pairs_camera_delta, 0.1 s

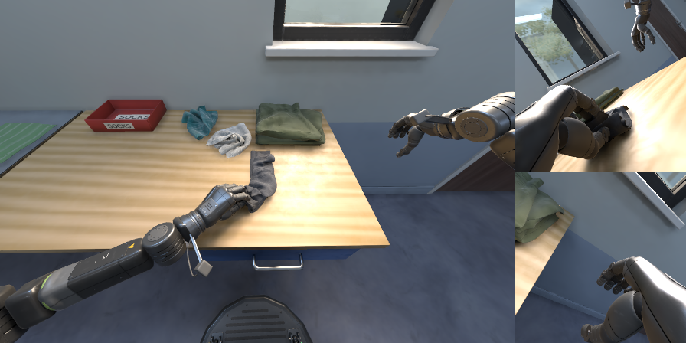R 438 -88 538, 2 52 85, 14 -85 51, 63, tips 15 8 124, 21 86 125, 4 86 125, -12 86 122, -28 88 110. L -41 90 514, 53 5 85, -48 84 25, 1, tips 18 -45 121, 22 -61 126, 5 -60 125, -13 -55 122, -28 -57 109. Base. Head -2 39. Camera 1266, 0 -66 -75

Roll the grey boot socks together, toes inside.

R: position x=+0 y=+0 z=+0 grip=+1 index index_x=+0 index_y=+0 index_z=+0 middle middle_x=+0 middle_y=+0 middle_z=+0 ring ring_x=+0 ring_y=+0 ring_z=+0 little little_x=+0 little_y=+0 little_z=+0 | L: position x=+0 y=+0 z=+0 grip=-1 thumb thumb_x=+1 thumb_y=-20 thumb_z=-10 index index_x=-2 index_y=+19 index_z=-7 middle middle_x=+0 middle_y=+10 middle_z=-4 ring ring_x=+0 ring_y=+2 ring_z=+0 little little_x=+0 little_y=+2 little_z=+0 | base forward=+0 left=+0 turn_left=+0.0 | head pan=+0.1 tilt=-0.1
